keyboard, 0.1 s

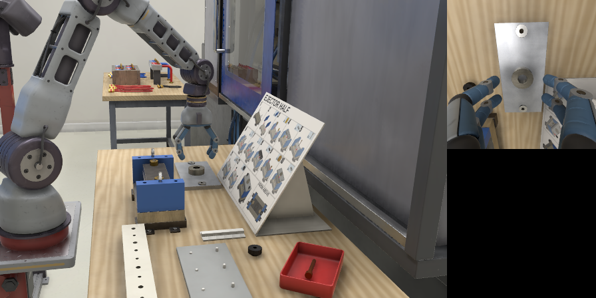R -74 426 1416, 0 100 0, 97 0 22, 72, tips 18 -44 146, 18 44 146, -18 44 147, -18 -44 146. Base. Camera 1353, 1 28 96, 100 -2 0

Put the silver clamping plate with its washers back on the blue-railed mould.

-
